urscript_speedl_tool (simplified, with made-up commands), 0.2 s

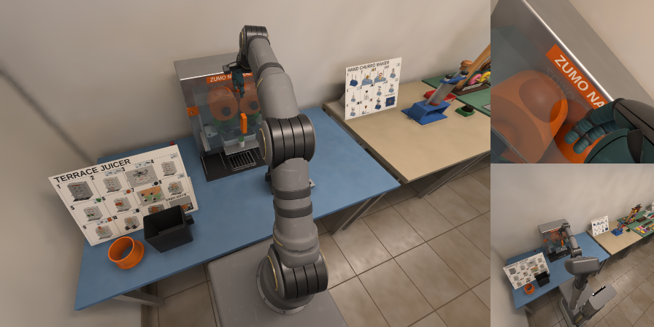R -22 370 649, 2 100 -1, -33 1 94, 44, tips 13 11 104, 18 67 105, 3 67 105. Base. Camera 786, 0 77 64, 100 0 0

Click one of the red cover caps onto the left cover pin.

speedl(in_tool([0.001, -0.003, -0.049, 0.00, 0.00, 0.00]), a=5)
rq_move(117)
set_thumb([0.000, 0.000, 0.000])
set_index([0.000, 0.000, 0.000])
set_middle([0.000, 0.000, 0.000])
set_base([0.000, 0.000, 0.00])
